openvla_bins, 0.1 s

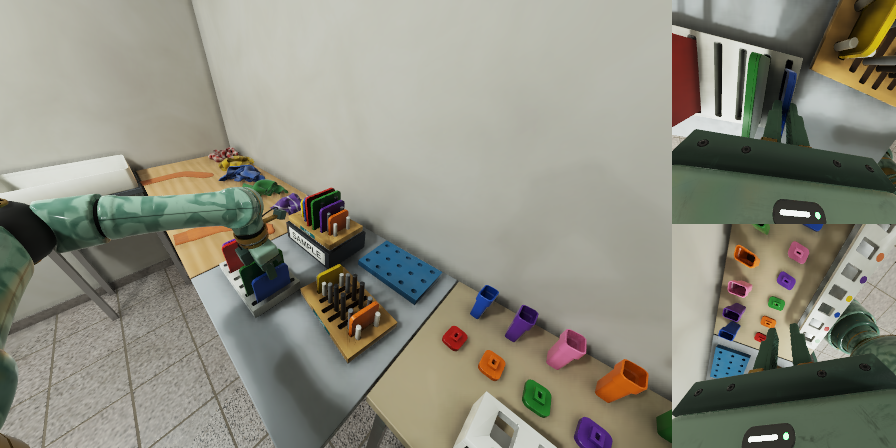R 411 131 247, 1 82 57, -16 56 -81, 18. L -168 125 574, 10 76 64, 68 42 -60, 8. Base. Head 21 35. Camera 532, 0 -82 -57

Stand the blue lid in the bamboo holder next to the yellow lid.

128 128 128 128 128 128 41 128 123 125 128 128 128 0 128 128 128 128 128
